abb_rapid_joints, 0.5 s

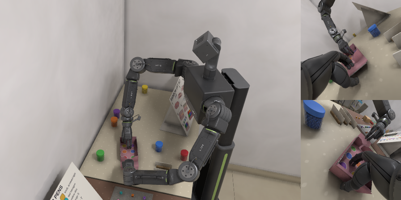R joints 90 28 -143 93 -40 10 112, 443 -108 17, 0 -8 -100, 13 99 -8, 58, tips 13 3 104, 20 75 105, 5 74 105, -8 34 56, -18 33 50. L joints 37 34 -53 68 113 -68 -94, 475 115 38, -5 -37 -93, 12 92 -37, 33, tips 13 -17 104, 20 -62 105, 5 -62 105, -8 -34 56, -17 -33 50. Torso joints 779. Base. Camera 696 1204 1335, -22 -78 -59, -97 23 6
T_ROB_R: MoveAbsJ [89.8,28.1,-143.0,93.1,-39.6,9.7,112.2], vmax, fine, tool0;
T_ROB_R: g_MoveTo 58.4;
T_ROB_R: Set_thumb [12.7,3.4,104.5];
T_ROB_R: Set_index [19.8,74.6,105.2];
T_ROB_R: Set_middle [5.2,74.2,105.1];
T_ROB_R: Set_ring [-8.1,33.8,55.5];
T_ROB_R: Set_little [-17.9,32.7,49.9];
T_ROB_L: MoveAbsJ [36.8,34.2,-53.1,68.0,112.6,-67.8,-94.0], vmax, fine, tool0;
T_ROB_L: g_MoveTo 32.9;
T_ROB_L: Set_thumb [12.7,-16.6,104.1];
T_ROB_L: Set_index [19.9,-62.0,105.3];
T_ROB_L: Set_middle [5.1,-62.1,105.2];
T_ROB_L: Set_ring [-8.3,-33.8,56.0];
T_ROB_L: Set_little [-17.3,-32.7,50.2];
Set_torso [778.8];
Set_base [0.0,0.0,0.0];

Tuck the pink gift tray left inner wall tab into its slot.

T_ROB_R: MoveAbsJ [89.3,26.9,-143.7,91.8,-39.4,10.0,112.7], vmax, fine, tool0;
T_ROB_R: g_MoveTo 66.2;
T_ROB_R: Set_thumb [12.8,3.4,104.3];
T_ROB_R: Set_index [19.8,72.8,105.3];
T_ROB_R: Set_middle [5.2,90.2,105.1];
T_ROB_R: Set_ring [-8.2,33.7,55.5];
T_ROB_R: Set_little [-17.4,32.8,49.3];
T_ROB_L: MoveAbsJ [37.6,32.4,-56.0,69.5,112.0,-64.2,-91.6], vmax, fine, tool0;
T_ROB_L: g_MoveTo 33.5;
T_ROB_L: Set_thumb [12.7,-15.8,104.5];
T_ROB_L: Set_index [19.9,-61.6,105.4];
T_ROB_L: Set_middle [5.1,-61.9,105.3];
T_ROB_L: Set_ring [-8.4,-34.6,55.5];
T_ROB_L: Set_little [-17.0,-32.7,50.2];
Set_torso [777.9];
Set_base [-0.1,0.1,0.0];
